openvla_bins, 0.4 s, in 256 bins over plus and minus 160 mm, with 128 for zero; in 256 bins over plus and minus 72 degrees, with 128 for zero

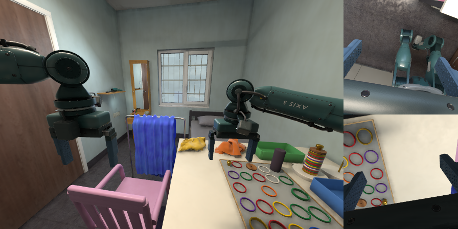R 189 135 373, 0 96 27, -100 -2 7, 110. L -202 112 284, 0 96 27, 100 2 -7, 110. Base. Head 4 16. Camera 529, 0 -96 -27

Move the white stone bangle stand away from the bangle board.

128 128 128 128 128 128 255 128 128 128 128 128 128 255 133 75 139 128 128
